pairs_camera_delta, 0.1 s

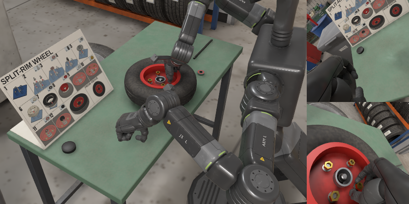R 68 -103 1410, 0 75 66, -22 -64 73, 7, tips 17 33 124, 15 66 126, 6 44 74, -10 40 66, -21 39 60. L -66 117 1033, 0 75 66, 92 26 -29, 9, tips 18 -30 106, 18 -65 108, 6 -43 74, -10 -40 66, -21 -39 59. Base. Camera 940, 0 -75 -66

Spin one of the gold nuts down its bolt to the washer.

R: position x=+15 y=+0 z=+2 rotation rx=-0.2 ry=+0.1 rz=-0.1 grip=+1 thumb thumb_x=-2 thumb_y=-2 thumb_z=+0 index index_x=+0 index_y=-3 index_z=-1 middle middle_x=+0 middle_y=+0 middle_z=+0 little little_x=+0 little_y=+0 little_z=+0 | L: position x=+0 y=-1 z=+0 rotation rx=+0.0 ry=-0.1 rz=+0.1 grip=+1 thumb thumb_x=+0 thumb_y=+0 thumb_z=+0 index index_x=+0 index_y=+1 index_z=+0 middle middle_x=+0 middle_y=+0 middle_z=+0 ring ring_x=+0 ring_y=+0 ring_z=-1 little little_x=+0 little_y=+0 little_z=-1 | base forward=+0 left=+0 turn_left=+0.0
